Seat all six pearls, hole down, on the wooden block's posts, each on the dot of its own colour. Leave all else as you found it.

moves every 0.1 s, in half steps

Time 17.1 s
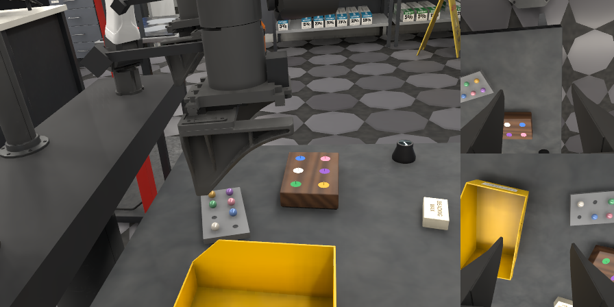C527 R484556344502600502510498599075 L471552426502600500512500599075

hold
R500496502499498496500
R503492504496494491496
R506490507497490484500
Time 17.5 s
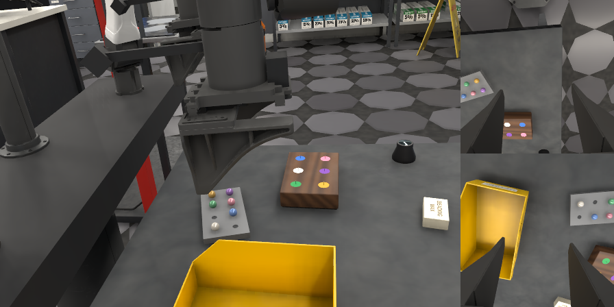C527 R484556344502600502510498600071 L471552426502600500512500599075

R507490515495488478496
R511488522496484472500
R518488529495482466494
R523492534496480464500
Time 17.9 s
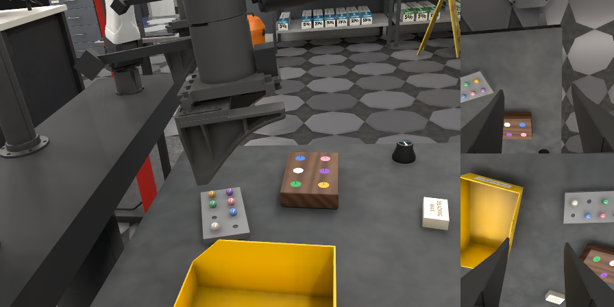C527 R484556347508600502505498600061 L471552426502600500512500599075

R526498537496478462494
R527504541498476462500
R526508544498474460494
R526512548500474459500
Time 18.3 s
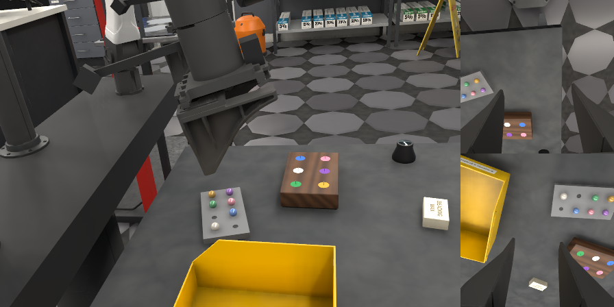C527 R484558355522598504494498600049 L471552426502600500512500599075

R527518550500472459493
R526520554500472459500
R524524554502472461494
R522524555502472463500
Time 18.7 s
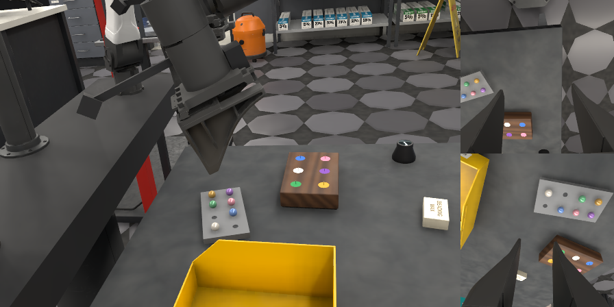C527 R484563362532594508481498598036 L471552426502600500512500599075

R520524555502474463494
R517524554503474465500
R515524552503476467496
R509528545502478471500
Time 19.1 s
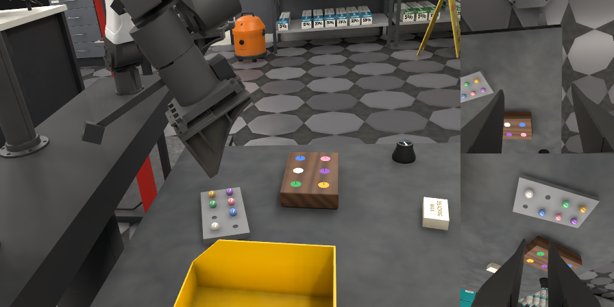C527 R483568369539591513471498596026 L471552426502600500512500599075

R506536538499480478497
R500542531499482484500
R497548525496484491500
R498546519496486493500
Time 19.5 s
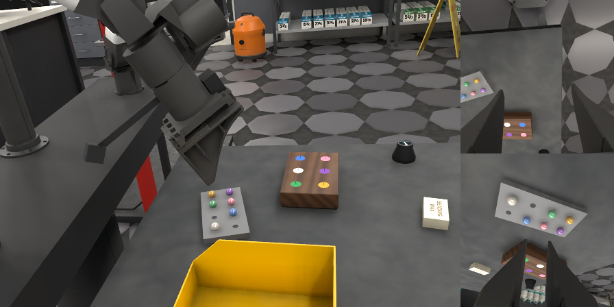C527 R480575374542589518462500592023 L471552426502600500512500599075

R499542513495490497500
R501536506
R507524503
R509514502
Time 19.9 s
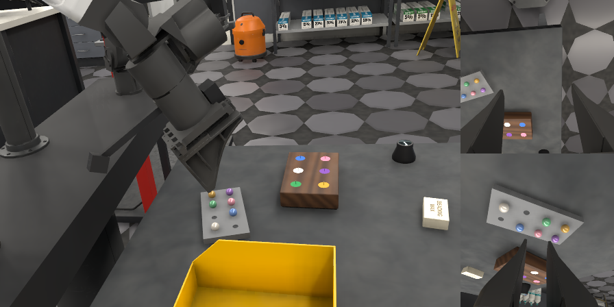C527 R480578376542589518460500592023 L471552426502600500512500599075

R506508501498498498500
R504504501
R504498501500500498500
R505496503
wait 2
R522502510503498495500
R540508516505496495500
R556520523509494494500
R570528530511492494500
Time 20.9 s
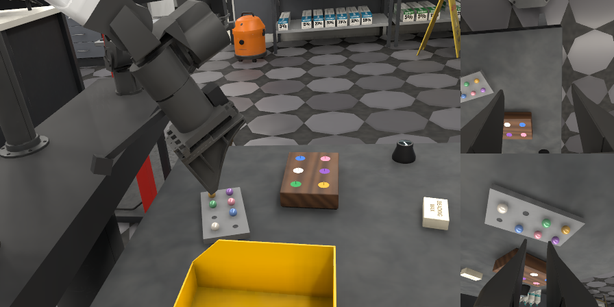C527 R482580376541589519460499592023 L471552426502600500512500599075

R572524530512492491500
R567518527
R552510522511494492500
R534504515
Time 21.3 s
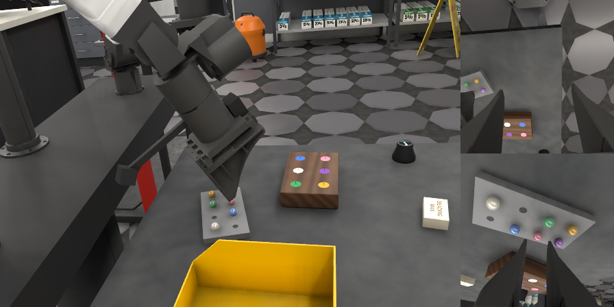C527 R487585378540589521459497591023 L471552426502600500512500599075

R519500510505496495500
R509498506504498497500
R505498505
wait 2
R507506505
R509512504500500498500
R511518504
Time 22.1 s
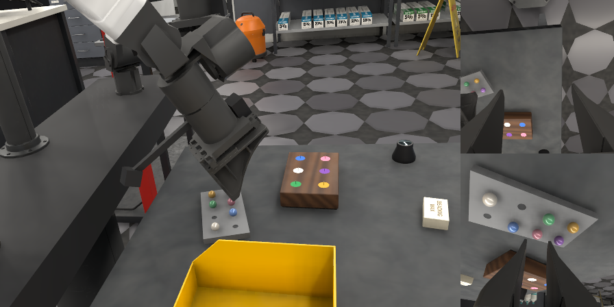C527 R488585379541588523458496591023 L471552426502600500512500599075

R511522504500498500500
R511524502498494498500
R510520500495490497500
R513514501497492496500
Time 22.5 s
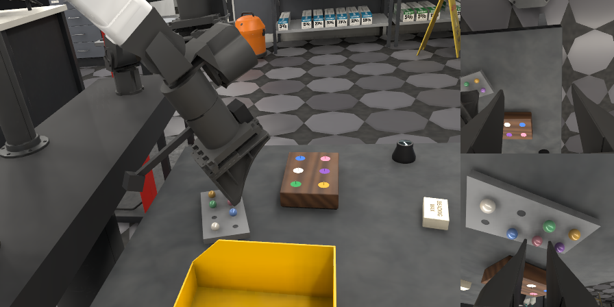C527 R488587379540589522457496590023 L471552426502600500512500599075

R511510502500496498500
R509506502502500498500
R507502503
R507500503
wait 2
R507500503502500498486
